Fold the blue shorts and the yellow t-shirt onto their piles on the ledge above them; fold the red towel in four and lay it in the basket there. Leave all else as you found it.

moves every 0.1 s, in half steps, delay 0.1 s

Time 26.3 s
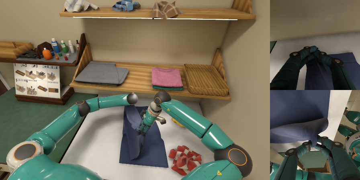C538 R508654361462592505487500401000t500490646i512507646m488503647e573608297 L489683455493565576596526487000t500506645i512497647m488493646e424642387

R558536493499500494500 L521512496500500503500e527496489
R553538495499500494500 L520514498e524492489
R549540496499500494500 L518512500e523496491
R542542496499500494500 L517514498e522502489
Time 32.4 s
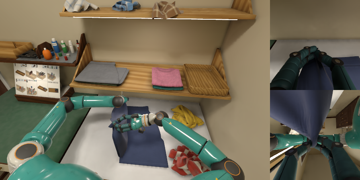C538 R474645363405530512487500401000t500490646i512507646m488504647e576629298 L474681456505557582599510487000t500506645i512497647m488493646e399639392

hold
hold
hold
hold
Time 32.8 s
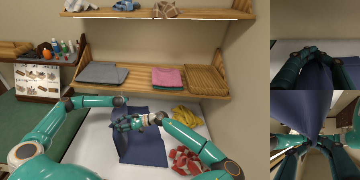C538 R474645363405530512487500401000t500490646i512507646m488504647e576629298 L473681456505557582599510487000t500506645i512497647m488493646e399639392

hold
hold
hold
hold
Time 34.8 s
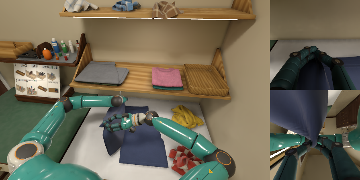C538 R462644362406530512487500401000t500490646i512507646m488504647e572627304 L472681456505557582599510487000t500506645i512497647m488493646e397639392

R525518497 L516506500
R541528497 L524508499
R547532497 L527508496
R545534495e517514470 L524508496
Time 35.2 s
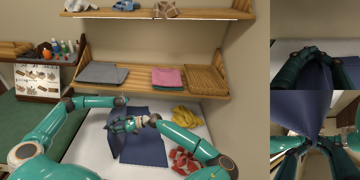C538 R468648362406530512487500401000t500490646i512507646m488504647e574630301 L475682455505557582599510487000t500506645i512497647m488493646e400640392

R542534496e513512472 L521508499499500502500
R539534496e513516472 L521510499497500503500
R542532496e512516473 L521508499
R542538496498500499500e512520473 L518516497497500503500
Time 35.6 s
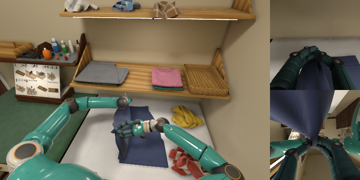C538 R478656361405530512487500401000t500490646i512507646m488504647e577633295 L480684455504558581599511487000t500506645i512497647m488493646e406640391

R541534497 L518508500497500503500
R541534497 L518512500
R542536496 L517514498497500503500
R542534496 L517512498
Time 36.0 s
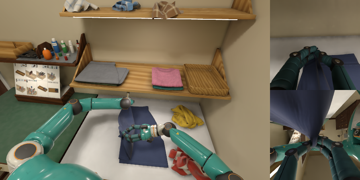C538 R487663360406531512487499401000t500490646i512507646m488504647e579638290 L484687455503560580598512487000t500506645i512497647m488493646e411642390

R541532497 L520512498497500503500
R539530496 L518514500
R538528498 L518512500497500503500
R538528498 L518512500497498503500
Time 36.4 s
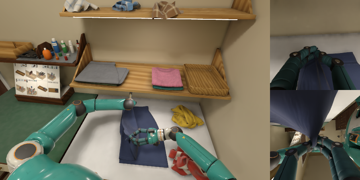C538 R496670360406531512487499401000t500490646i512507646m488504647e581641285 L488690455502561579598514487000t500506645i512497647m488493646e416643389

R538528498 L518510500497498503500
R537526496 L517512498496500502500
R534522497 L516510500496500502500
R531520500 L516510500
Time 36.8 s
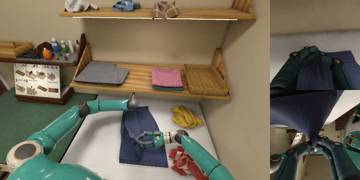C538 R504676359406531512487499401000t500490646i512507646m488504647e581643283 L492693454500564577598516487000t500506645i512497647m488493646e422644387

R530520498 L514510499499500502500
R527518499 L513510500497500503500
R524516499 L513508500
R521514499 L511508499497500500500
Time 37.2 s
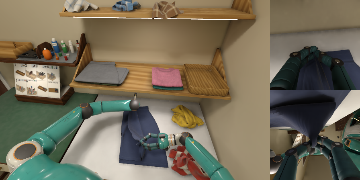C538 R511680359406531512487499401000t500490646i512507646m488504647e582645281 L495695454498565576598518487000t500506645i512497647m488493646e427645385

R514508499
L503500500500500500500
R500500500
hold
hold
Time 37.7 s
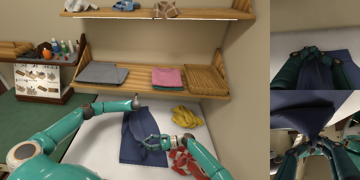C538 R513682359406531512487499401000t500490646i512507646m488504647e582646281 L496696454498566575598518487000t500506645i512497647m488493646e429645384

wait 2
R511502496499500494500 L502502501498500496500
R523506493499500489500 L506502502496500492500
R534506489497500487500 L510504500495500491500
R539508488499500486500 L512504502495500488500
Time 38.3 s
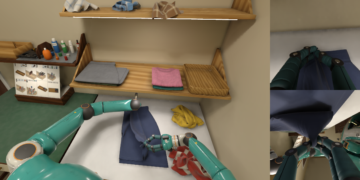C538 R516683358407536512487500401000t500490646i512507646m488504647e582644280 L497697454501567574598514487000t500506645i512497647m488493646e429646385

R541508487498500483500 L512504502493500486500
R539508488497500485500 L510502500495498488500
R534508489499500486500e504476493 L510502500496500489500
R529508490497500487500 L509502502495500491500
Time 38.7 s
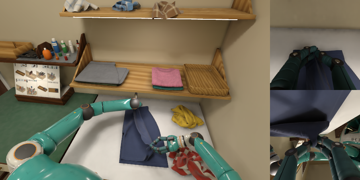C538 R525685355412546512487500401000t500490646i512507646m488504647e583640277 L500697454507570571599504487000t500506645i512497647m488493646e428646385

R517502495 L503502503497500495500
hold
hold
hold
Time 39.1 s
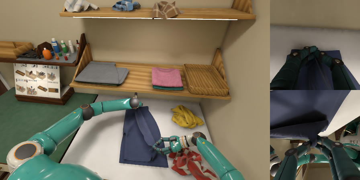C538 R528685355414550511487499401000t500490646i512507646m488504647e583637276 L501698455509571570599500487000t500506645i512497647m488493646e428647385

hold
Rt500510495i500495497m500493496 Lt500477486i500519489m500518491
Rt500495499i500509500m500509500 Lt500498496i500498497m500499498
R501500498t500477500i500523501m500525500 Lt500523500i500481499m500478500
Rt500473500i500528501m500530500 Lt500529501i500468500m500475501
Rt500476500i500523500m500526499 Lt500531501i500469500m500471500
Rt500488500 Lt500516500i500480500m500484500
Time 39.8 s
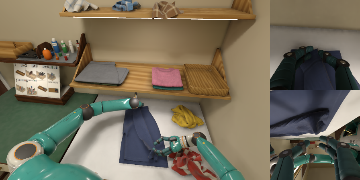C538 R528685354414550511487499401034t500473646i512525647m488523647e583637276 L500698455509571570599500487026t500523645i512482647m488478647e428647385

Rt500496500m500507500
Ri500502500 Li500497500m500498500
L503500500
hold
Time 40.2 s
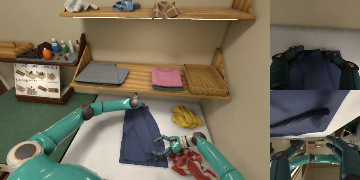C538 R528685354414550511487499401059t500461646i512537646m488537647e583637276 L501698455509571570599500487060t500539645i512462647m488462647e428647385

L503498500
L503498500
R503500500
L503498500
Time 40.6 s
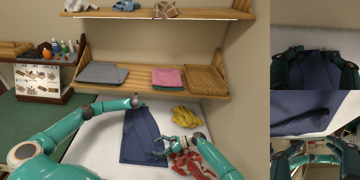C538 R528685354414550511487499401059t500461646i512537646m488538647e583637276 L501698455509571570599500487060t500539645i512462647m488462647e429647385

R503498500 L504498498
L504498498
R503498500 L504498501
R503498500 L506498499
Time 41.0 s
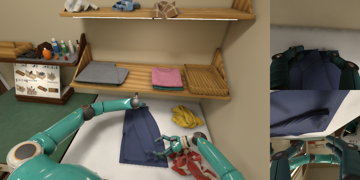C538 R529685354414550511487499401059t500461646i512537646m488538647e583637276 L502697454509571570599500487060t500539645i512462647m488462647e429646384

R503496500 L507498498
R503496500 L507498498
R504494501 L507498498
R506494499 L508496499
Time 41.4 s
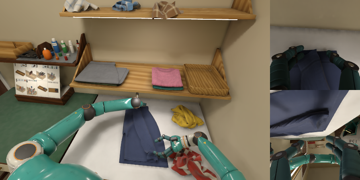C538 R529684354414550511487499401059t500461646i512537646m488538647e583637276 L503697454509571570599500487060t500539645i512462647m488462647e431646384

R506492499 L508496499
R506490499 L510496498
R506490499 L511494499
R506490499 L511494499
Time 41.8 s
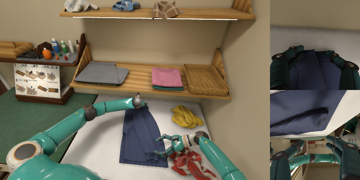C538 R531683354414550511487499401059t500461646i512537646m488538647e584636275 L505696454509571570599500487060t500539645i512462647m488462647e433646383

R506488499 L513494497
R506488499 L514494499
R506490499 L511494499
hold
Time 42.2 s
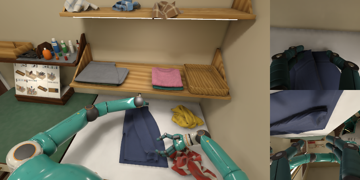C538 R532680354414550511487499401059t500461646i512537646m488538647e584635275 L508695454509571570599500487060t500539645i512462647m488462647e436645381

hold
hold
R491500505501498493500t500492500i500508500m500508500 L496496499501500498500
R482500509500494484500t500483500i500517500m500517500 L493490496501500496500
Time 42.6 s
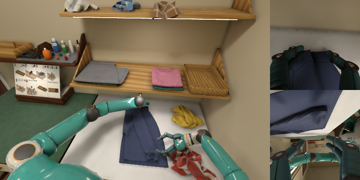C538 R532680354414550511487499401060t500461646i512538647m488538647e584635274 L509694454509571570599500487060t500539645i512462647m488462647e437645381

R479500514500494482500t500478500i500524500m500524500 L488488498501500496500
R475500515501494480500t500474500i500522500m500524500 L490488497501500496500
R473500517501492477500t500483500i500516500m500517500 L490488497501500496500
R473500517499492476500t500490499i500510499m500509499 L490488497499500494500
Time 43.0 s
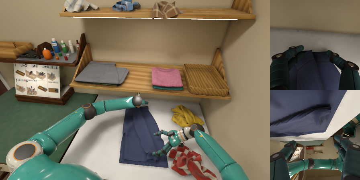C538 R527680357422562507492501400113t500434646i512563647m488565647e583633279 L507692453512570571599497486060t500539645i512462647m488462647e432644383

R470502517500492474500 L487488497499500494500
R469504519500492472500 L487490497501500493500
R466506519498490470500m500501500 L488492496501500493500
R466506519498490470500i500501500 L487492494501500493500
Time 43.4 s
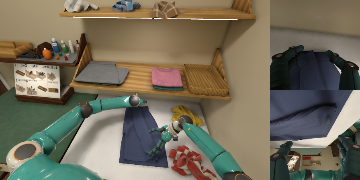C538 R521681361436577503498502400125t500428645i512570646m488570647e581630287 L504689452515569571599492487060t500539645i512462647m488462647e426644386

R468508517500490469500 L487494494501500493500
R469510519501490467500 L487496497501500493500
R468512520501490467500 L487496497501500493500
R466512519501490467500 L488498496501500493500
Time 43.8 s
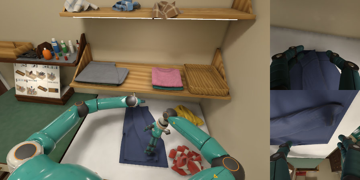C538 R515684365456590498507502400126t500428645i512571646m488571647e576626298 L501687451519567572598487487060t500539645i512462647m488462647e420644388

R468512517501488467500 L487500497499500492500
R469514519501488467500e456478560 L487502494499500492500
R468520520504488467500e453478557 L485506496496500492500
R468524517507486467500 L485512496495500491500
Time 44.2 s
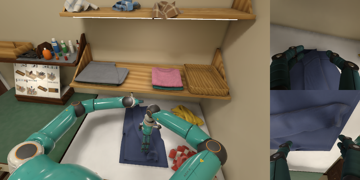C538 R508687369480598497516500401126t500428645i512571646m488571647e567622311 L498688450523566571597481487060t500539645i512462647m488462647e414645390

R470528517505486468500 L487512497495500491500
R473534514505486468500 L488518496495502491500
R479530514506486471500 L490516500495502491500
R484528507504488473500 L494516498496502492500
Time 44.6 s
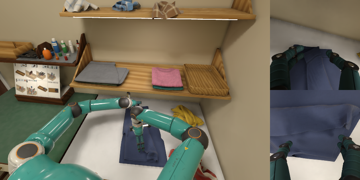C538 R502694372505600500526499403126t500428645i512571646m488571647e556620323 L495691449528567569595473487060t500539645i512462647m488462647e409648390

R492524504502492481500 L497514500497500495500
R497522500502496491500 L500512500
R501520498501498496500 L501512498
R500520497 L500514500
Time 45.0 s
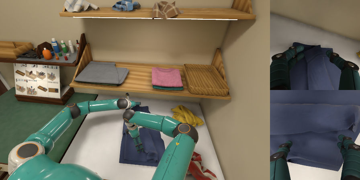C538 R501699373517599503531498405126t500428645i512571646m488571647e549621328 L495693449531567567594470487060t500539645i512462647m488462647e406650390

R498516499 L499512502
R499512502 L500510500
L500506500
R500502500
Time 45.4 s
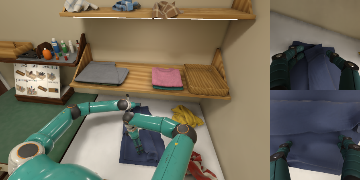C538 R501702373518598503531497405126t500428645i512571646m488571647e548623329 L495696449530567567595470487060t500539645i512462647m488462647e406651390

L500500500
hold
R503500500 L503500500
R510500500 L508500499
R517500501 L517500498
R523500503 L525500497
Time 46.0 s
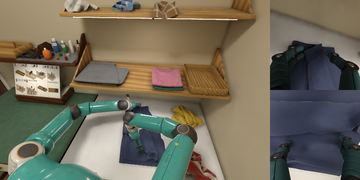C538 R502702373517598503531497405126t500428645i512571646m488571647e549623329 L496696449530567567595470488060t500539645i512462647m488462647e407651390

R527500504 L530502498
R533500504 L533502498
R534502502 L534502499
R534502502 L535500498
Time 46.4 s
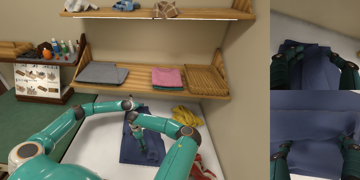C538 R508702374517598503531497405126t500428645i512571646m488571647e552623326 L502696449530567567595470488060t500539645i512462647m488462647e414651389

R535500505 L535502498
R533500504 L533502498
R530500501 L530502498
R524500502 L524500499
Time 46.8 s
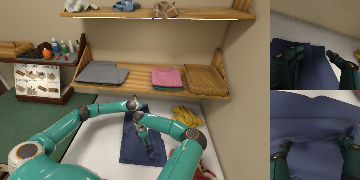C538 R515702375517598503531497405126t500428645i512571646m488571647e556623323 L509697449530568567595470488060t500539645i512462647m488462647e422651386

R522500502 L520500498
R512500502i500500501 L511500499
hold
hold
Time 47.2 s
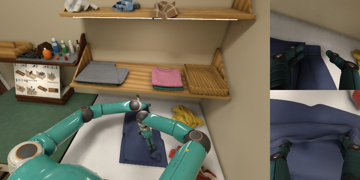C538 R520702375517598503531497405126t500428645i512571647m488571647e558623321 L514697448530568567595470488060t500539645i512462647m488462647e427651385

hold
R507500501 L509500502
R517500501i500500499 L517500501
R524502502 L521500499
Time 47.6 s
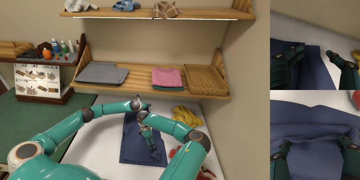C538 R521702375517598503531497405126t500428645i512570647m488571647e558623321 L515697449530568567595470488060t500539645i512462647m488462647e428651384

R527502502i500501499 L524500499
R529500503 L527500502
R530500504e509492489 L531500500
R530500504 L531498500
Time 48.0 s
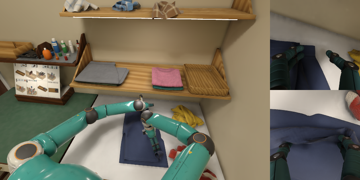C538 R527702376517598503531497405126t500428645i512570647m488571647e561623319 L521697449530568567595470488060t500539645i512462647m488462647e434650381

R529498503 L531498500501500498500
R529500503 L528500500
R529500503 L526500500
R524502502 L523500501
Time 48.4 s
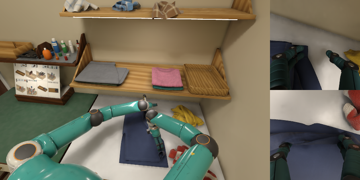C538 R533702377517598503531497405126t500428645i512571646m488571647e563622317 L527697449531567567594469488060t500539645i512462647m488462647e443649376

R517500501 L518498500
R510500500 L510498500
R504500501
hold
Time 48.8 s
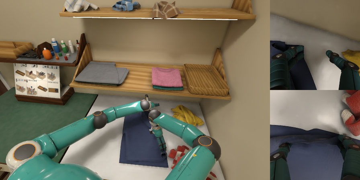C538 R536702377517598503531497405126t500428645i512571647m488571647e564623315 L530697449531567567594470488060t500539645i512462647m488462647e449647371

hold
hold
hold
Rm500500499
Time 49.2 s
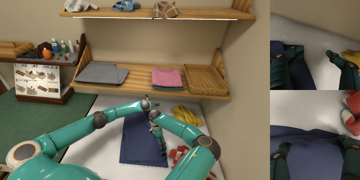C538 R536702377517598503531497405126t500428645i512571647m488571647e564623315 L530697449531567567594469488060t500539645i512462647m488462647e449647371

hold
hold
hold
hold
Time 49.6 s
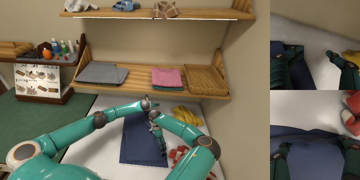C538 R536702377517598503531497405126t500428645i512571647m488571646e564623315 L530697449531567567594469488060t500539645i512462647m488462647e449647371

hold
Rm500499501
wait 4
R504498501 L500492500502500504500
R507496504 L500484500505500507500
R509494505 L500478497505498509500
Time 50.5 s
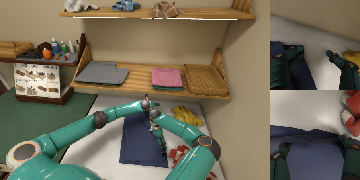C538 R537702377517598503531497405126t500428645i512571647m488570647e564622315 L530696449530567568595471487060t500539645i512462647m488462647e450647371

R510494503 L497478500505498509500
R512492504 L497478500507500511500
R512492504 L494478501505498512500
R512492504 L494482501504498511500
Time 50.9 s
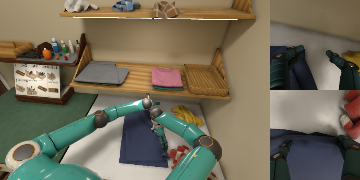C538 R539700378517598503531497405126t500428645i512571646m488570647e565622314 L530691449524566571597479487060t500539645i512462647m488462647e452644370

R515494504 L492486501504500511500
R515494504 L485488503502500510500
R512494504m500501500 L476490504501500508500
R513494506 L470492502501500508500
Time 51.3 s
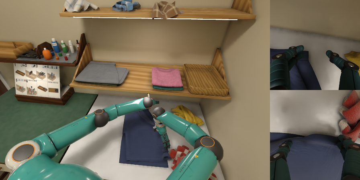C538 R542699379517598503531497405125t500428645i512571646m488570647e565622314 L527688449518566572598487487060t500539645i512462647m488462647e452642369

R515494504 L466494503502500510500
R513494503 L466494503502500510500
R513494503 L463494504501500508500
R513494503 L463496504500498510500
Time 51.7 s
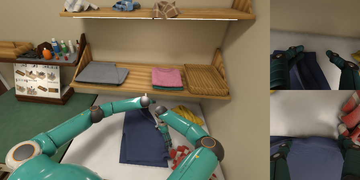C538 R545697380517598503531497405126t500428645i512571647m488571647e565621313 L520686450514566574599494486060t500539645i512462647m488462647e445642376

R513492503 L468498505500498510500
R512490502499502504500 L475498503499500507500
R510486503498504512500 L476500501
R510482500499506514500 L477500502497500503500
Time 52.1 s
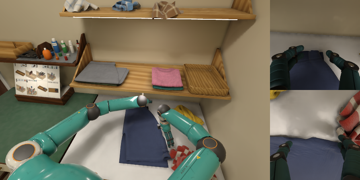C538 R548695381515599502530498405126t500428645i512571646m488571647e566621312 L513686450510567573599500487060t500539645i512462647m488462647e439641380

R510480500497508516500 L482500503496500502500
R510478500497508516500 L486500501
R510476500497506516500 L486502501497500500500
R507476501497504513500 L486500501497500500500
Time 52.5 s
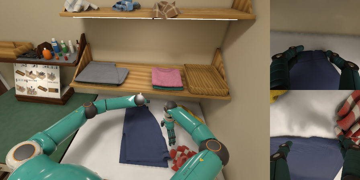C538 R549690381503600500525499403126t500428645i512571646m488571647e568621310 L509686451509569572599501487060t500539645i512462647m488462647e434641383

R507476501497504513500 L487500500497500500500
R506476499498506512500 L489500501497500500500
R506482499500506510500 L492500501497500500500
R503490500498502506500
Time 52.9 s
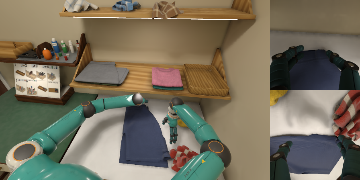C538 R551685381493600499522500402126t500428645i512571647m488571647e568620309 L506686451509570571599500487060t500539645i512462647m488462647e431641384

hold
R499500502500500500500
hold
Rt500505500i500496500m500496500 Lt500504500i500496500m500496500
R498502499t500513500i500488500m500488500 L495502493496494499500t500513500i500487500m500487500
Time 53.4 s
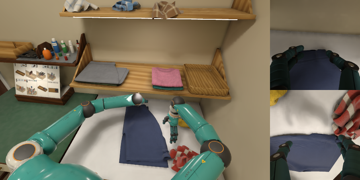C538 R551684381491600498521500402126t500428645i512571647m488571647e569620309 L506686451509570570599500487060t500539645i512462647m488462647e431641384

R496506499501502498500i500488500m500488500 L490504487493488499500
R494508501500504497500t500509500i500489500m500489500 L490504481493484499500
R493508502t500505500i500495500m500490500 L488504480494482498500
R492508504500502497500t500504500i500495500m500496500 L488504480493482496500
